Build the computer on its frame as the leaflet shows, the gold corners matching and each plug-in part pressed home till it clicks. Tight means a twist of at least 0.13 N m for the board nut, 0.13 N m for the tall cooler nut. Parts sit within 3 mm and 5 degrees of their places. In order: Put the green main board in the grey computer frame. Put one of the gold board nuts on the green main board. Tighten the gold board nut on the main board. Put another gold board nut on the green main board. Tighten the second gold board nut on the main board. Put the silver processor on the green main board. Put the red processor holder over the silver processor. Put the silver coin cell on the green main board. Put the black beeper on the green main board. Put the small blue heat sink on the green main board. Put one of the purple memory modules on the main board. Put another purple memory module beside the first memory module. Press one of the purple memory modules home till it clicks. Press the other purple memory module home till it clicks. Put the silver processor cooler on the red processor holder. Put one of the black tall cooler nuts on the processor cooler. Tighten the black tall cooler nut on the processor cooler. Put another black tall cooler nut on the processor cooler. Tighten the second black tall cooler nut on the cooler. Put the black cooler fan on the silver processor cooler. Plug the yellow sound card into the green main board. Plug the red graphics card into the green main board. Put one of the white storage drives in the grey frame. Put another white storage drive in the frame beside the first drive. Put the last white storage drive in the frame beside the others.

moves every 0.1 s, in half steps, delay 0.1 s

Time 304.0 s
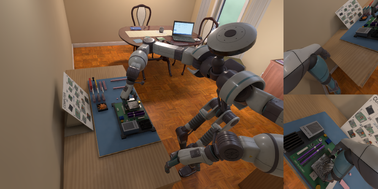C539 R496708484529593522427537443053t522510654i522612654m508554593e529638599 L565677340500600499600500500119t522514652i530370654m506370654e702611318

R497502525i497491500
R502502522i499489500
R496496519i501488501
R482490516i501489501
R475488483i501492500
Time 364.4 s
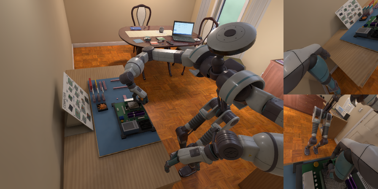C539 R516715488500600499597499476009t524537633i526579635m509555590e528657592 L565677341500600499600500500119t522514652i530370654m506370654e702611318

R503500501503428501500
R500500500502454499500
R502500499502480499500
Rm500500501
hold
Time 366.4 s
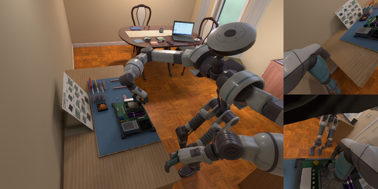C539 R516715487500600501596501471004t523539633i527572635m509555589e529657595 L565676341500600499600500500119t522514652i530370654m506370654e702611318

R498506501500542500500e525492539
R497506502500544500500t502510496i501492496m500500498
R498506501498544501500
R498506501497544499500t503511496i502491496
R498506501497542499500
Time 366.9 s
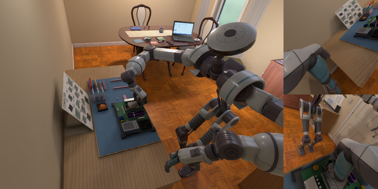C539 R515715487499600501578501437004t523539634i527572635m509555587e536655604 L565677341500600499600500500119t522514652i530370654m506370654e702611318

R499506503500540500500t503512495i502490495m500500499
R499506503500526500500
Rt504513494i501489494
hold
Rt505514494i502488494m500500499
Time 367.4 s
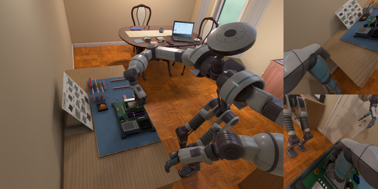C539 R515715488500600500562500421004t522539633i527572635m509555586e539654608 L565677341500600499600500500119t522514652i530370654m506370654e702611318

Rt503511496i501490496
R501502502500502500500t501504499i501497499
R499500503t499500500i500501500m500500501
R499500503t500499500m500500501
R499500503500496500500t500498500i500501500e497492499
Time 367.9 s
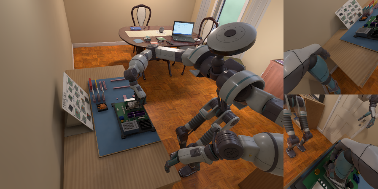C539 R515715488500600500561500421004t522540634i527573636m509555585e539654609 L565677341500600499600500500119t522514652i530370654m506370654e702611318

R503500501500470500500t500497500i500501500e481500479
R502500499500442500500t500496500i499503500
R501502497500428500500i499504500m500500501
R501500497500424500500t501500500i499504500m500500504e453512435
R503500498502424499500t502502500m500500505
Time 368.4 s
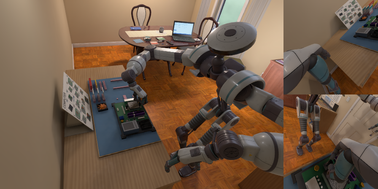C539 R515715488499600499587500450010t522535634i527577636m509555586e532656598 L565677341500600499600500500119t522514652i530370654m506370654e702611318

R504498500502424499500m500500505
R504500500503422501500e459502436
R503500501503428501500
R502500499503454501500m499500501
hold
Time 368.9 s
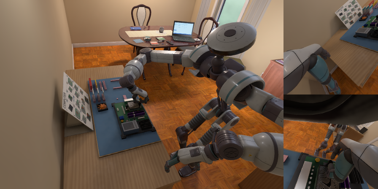C539 R516715488500600499599500513009t524537634i526578636m509555592e523657585 L565677341500600499600500500119t522514652i530370654m506370654e702611318

R500498500502496499500m500500501
hold
R500500500
Rt500502500i500498500
Rt500505500i500494500
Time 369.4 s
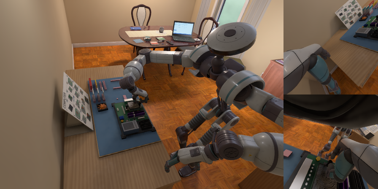C539 R516715488500600500599500516008t524538634i526578636m509554593e523657584 L565677341500600499600500500119t522514652i530370654m506370654e702611318

hold
Rt500504500i501494500
Rt501499499i501494499
Rt502508495i502491495m500500498
R500502500501504502500t503518490i504483489m500499496
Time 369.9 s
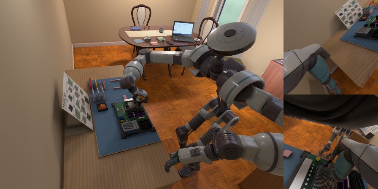C539 R517715488500600500599500517004t524539634i527572636m509555593e523657584 L565677341500600499600500500119t522514652i530370654m506370654e702611318

R497502499501518502500t504527485i505477484
R497502499500534500500m500500496
R497502499499542498500t504528485i505476484m500500496
R497502499499542498500m500500496e519494533
R497504499500542500500m500500496
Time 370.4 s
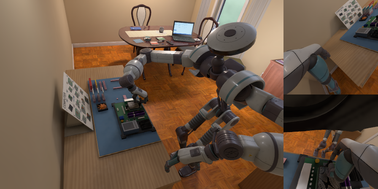C539 R516715488500600500599500490003t522540634i528572636m509554586e526657590 L565676341500600499600500500119t522514652i530370654m506370654e702611318

R497504499498544501500
R497506499498544501500i505475483m500500496
R497506499500544500500
R497506499500544500500t507527484m500500497
R497506499499544498500m500501498
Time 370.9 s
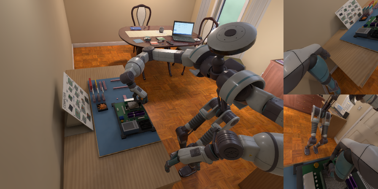C539 R516715488499600501588501453003t521540634i527572636m509554581e532656598 L565676341500600499600500500119t522514652i530370654m506370654e702611318

R497506499497544499500e527490538
R497506499498544501500
R497506499498544501500
R498506501499540498500
R498506501499526498500
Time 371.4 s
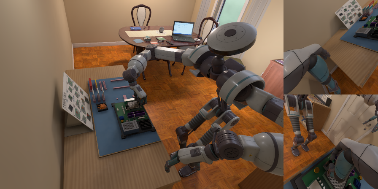C539 R515715488500600501565501424003t521540634i527572636m509555579e538654607 L565676341500600499600500500119t522514652i530370654m506370654e702611318

hold
R497506499498504501500
hold
hold
R498504501t506521489i504481489m500501499
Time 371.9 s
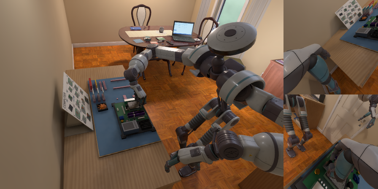C539 R515715488499600500561500421003t521540634i527572636m509555579e539653609 L565676341500600499600500500119t522514652i530370654m506370654e702611318

R498502501500502500500t502508497i501493497m500500499
Rt500499500i500501500m500499500
R498502501499498498500m500499501
R500502500499472498500t500498500
R502500499500442500500i500502500e462506456
R502500499501426502500t500496500i500503500
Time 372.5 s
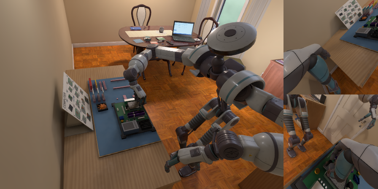C539 R515715488500600499571500429005t521539634i527573636m509555580e536654605 L565676341500600499600500500119t522514652i530370654m506370654e702611318

R502500499503424501500t501496500i499506500m500500505
R503500498502424499500t502499499i499505499m500500507
R504500500502422499500t502501499i499502499m500500507e457506433
R504500500503422501500m500500507
R503500501503428501500t501501500m500500506
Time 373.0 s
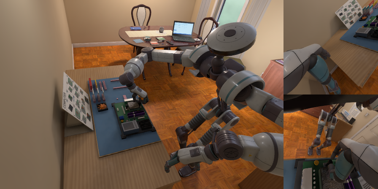C539 R516715488500600499599500489010t523537633i526579635m509554587e526657589 L565676341500600499600500500119t522514652i530370654m506370654e702611318

R502500499503454501500
R500498500m500500502
Rm500500501
hold
Rt500501500i500498500
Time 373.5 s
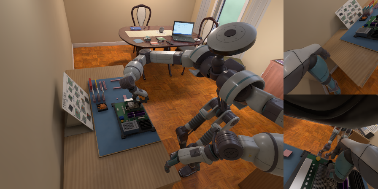C539 R516715488499600500599501516009t524537633i526579635m509554592e523657584 L565676341500600499600500500119t522514652i530370654m506370654e702611318

Rt500505500i500495500
hold
Ri500495500
Rt500498500i500495500
Ri500498500
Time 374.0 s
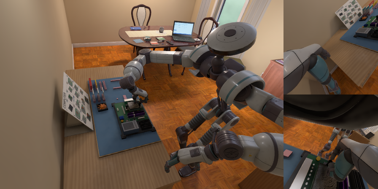C539 R516715488499600500599501516003t524540634i527574636m509554592e523657584 L565677341500600499600500500119t522514652i530370654m506370654e702611318

R500502500502502499500t502508495i502492495m500500499
R500502500502516499500t503519491i504484490m500500496
R497502499500532500500t504526486i505477485
R498502501498542501500m500500496e517494534
R499504503498544501500t504526486i499476484m500500496
